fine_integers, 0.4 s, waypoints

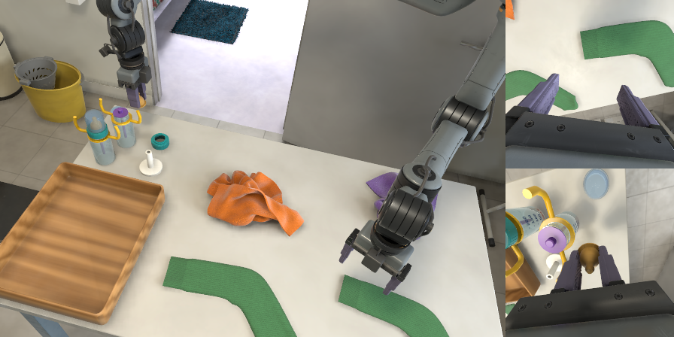R 421 -509 144, 0 0 -100, -91 -42 0, 30. L 473 275 184, 0 0 -100, 0 100 0, 94. Base. Camera 957 283 926, -54 -36 -76, -63 77 9
42138,-50895,14404,-26412,16937,-34,2992,47321,27472,18399,0,31413,8,9400,0,0,0

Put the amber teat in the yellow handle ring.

47322,-51683,17534,-28269,13762,-30,2506,47313,27470,18402,0,31416,0,9400,6,5,-2
